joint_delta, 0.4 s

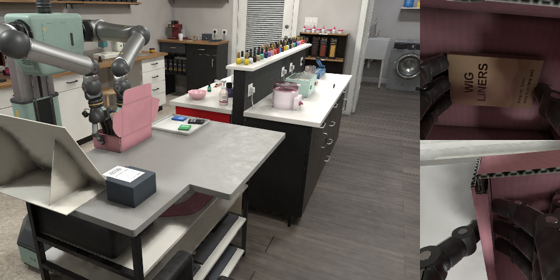R joints 93 34 -114 112 -66 -16 76, 489 -153 45, 17 0 -99, 0 100 0, 4, tips 0 -13 145, 23 9 147, 0 8 146, -23 9 146. L joints 90 3 -115 84 -65 2 83, 500 -26 21, 1 0 -100, -1 100 0, 84, tips 0 54 145, 23 -48 147, 0 -47 147, -23 -47 147. Torso joints 744. Base. Camera 1508 -1204 588, -41 84 -36, 90 44 1

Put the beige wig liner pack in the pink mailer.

R500500500500499500500496t500519491i500491497m500482491r500491497 L501503501504499500501499t500501500i500499501m500499501r500499500 B500500500
